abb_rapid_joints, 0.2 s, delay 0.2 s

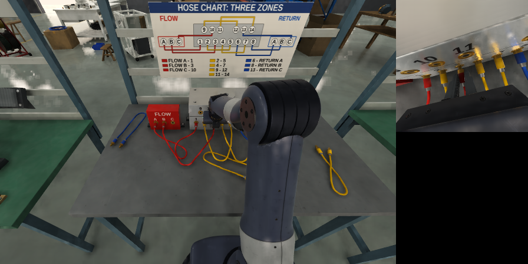R joints -9 33 83 -7 35 13, 625 73 60, 48 1 -88, 1 -100 0, 15. Torso joints 405. Base. Head 0 44. Camera 23 154 585, 72 0 -69, 0 -100 0
MoveAbsJ [-8.9,33.1,83.1,-6.8,35.3,13.0], vmax, fine, tool0;
g_MoveTo 14.6;
Set_torso [404.8];
Set_base [0.0,0.0,0.0];
Set_head [-0.1,43.6];

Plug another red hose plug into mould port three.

MoveAbsJ [-8.6,35.2,79.8,-6.6,35.9,12.6], vmax, fine, tool0;
g_MoveTo 0.5;
Set_base [0.1,0.0,0.0];
Set_head [-0.2,43.7];
